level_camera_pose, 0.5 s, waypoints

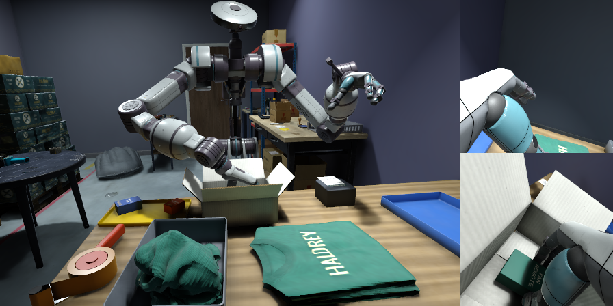R 41 434 873, 3 100 1, 99 -3 14, 51, tips 22 21 153, 30 92 155, 6 92 154. L 403 61 854, -53 65 -55, -54 25 80, 119, tips 21 13 152, 30 -130 154, 6 -130 154. Base. Camera 473, -1 26 97, 100 3 0
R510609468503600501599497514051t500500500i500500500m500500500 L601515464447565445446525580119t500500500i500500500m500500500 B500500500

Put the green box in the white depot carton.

R510609468502600501599497514057t500496500i500504500m500504500
